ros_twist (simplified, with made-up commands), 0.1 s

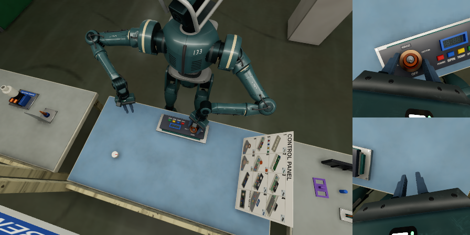R 367 -294 926, 31 14 -94, 44 -90 1, 24. L 357 131 881, 29 -16 -94, -50 -87 0, 61. Base. Camera 717 140 1873, -37 -13 -92, -27 96 -2

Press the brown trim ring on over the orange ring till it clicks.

right_twist: {linear: {x: 0.000, y: 0.000, z: 0.000}, angular: {x: 0.00, y: 0.00, z: 0.00}}
right_gripper: {position: 0.024}
left_twist: {linear: {x: 0.000, y: 0.000, z: 0.000}, angular: {x: 0.00, y: 0.00, z: 0.00}}
left_gripper: {position: 0.068}
cmd_vel: {linear: {x: 0.000, y: 0.000}, angular: {z: 0.00}}
